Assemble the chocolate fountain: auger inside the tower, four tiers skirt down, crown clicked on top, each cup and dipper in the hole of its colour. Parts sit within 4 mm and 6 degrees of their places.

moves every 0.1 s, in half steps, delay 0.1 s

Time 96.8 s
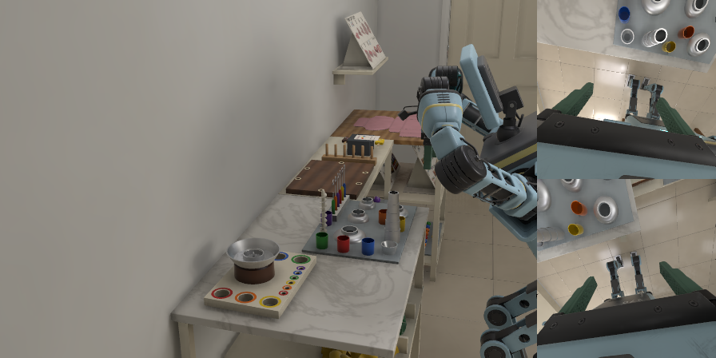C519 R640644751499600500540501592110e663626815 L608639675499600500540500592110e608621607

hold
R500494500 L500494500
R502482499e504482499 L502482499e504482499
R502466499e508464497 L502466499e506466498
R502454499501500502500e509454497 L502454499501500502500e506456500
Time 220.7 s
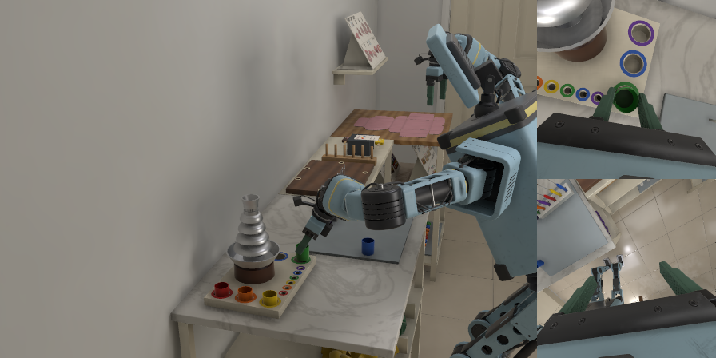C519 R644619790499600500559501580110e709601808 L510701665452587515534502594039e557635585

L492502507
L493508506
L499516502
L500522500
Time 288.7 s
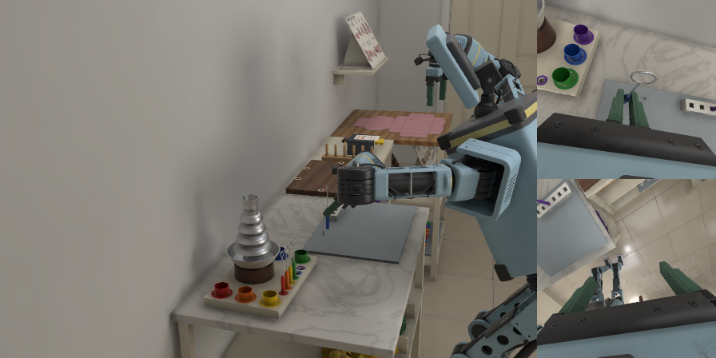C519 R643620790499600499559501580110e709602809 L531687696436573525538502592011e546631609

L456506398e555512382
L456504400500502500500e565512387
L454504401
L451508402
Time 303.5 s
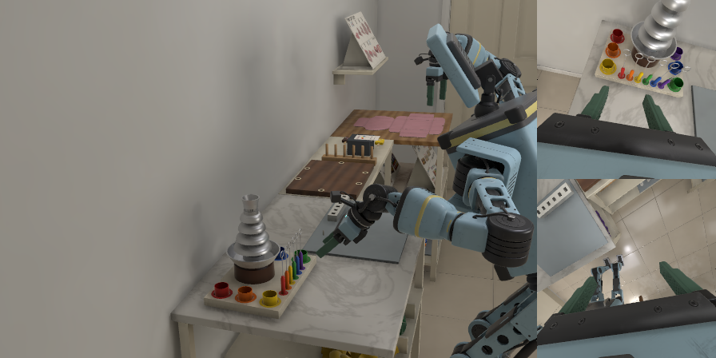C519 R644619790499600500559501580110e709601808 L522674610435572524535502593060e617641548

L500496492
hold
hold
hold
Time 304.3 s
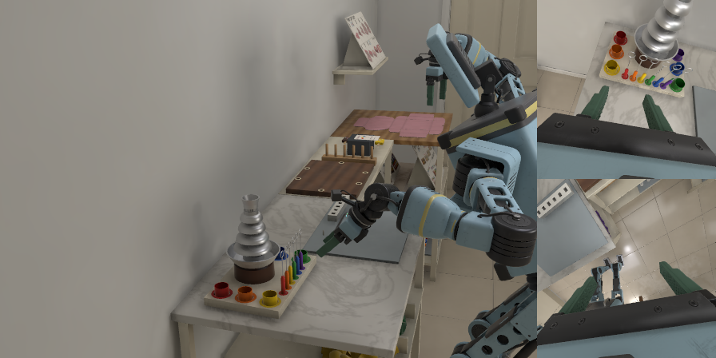C519 R643619790499600500559501580110e709601808 L522673607435572523535502594060e619641548

hold
hold
hold
hold
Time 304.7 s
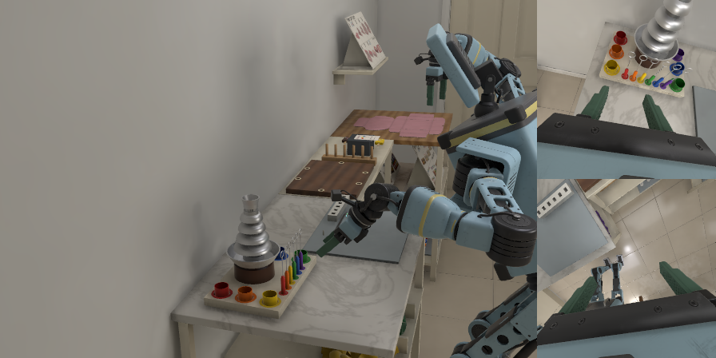C519 R643620790499600500559501580110e709601808 L522673607435572523535502594060e619641548

done
